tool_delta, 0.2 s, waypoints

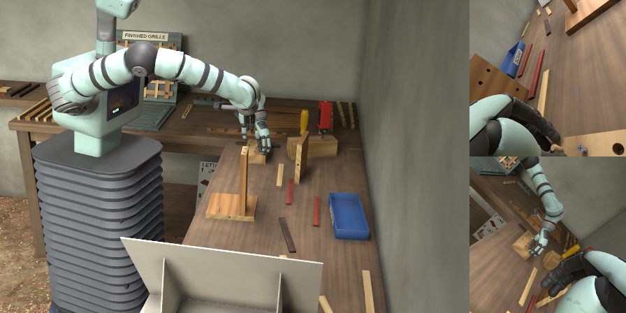R 49 610 1542, 3 99 12, 24 -12 96, 45, tips 13 10 104, 18 68 106, 4 67 105. L 122 840 1928, 1 100 -1, -45 2 89, 12, tips 13 -27 105, 18 -52 106, 3 -53 105. Base. Camera 893, 1 41 91, 100 -2 0

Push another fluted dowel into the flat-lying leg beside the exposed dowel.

R500500500500500500499t500500500i500500500m500500500 L500500500500500500490t500494499i500507499m500503500 B500500500
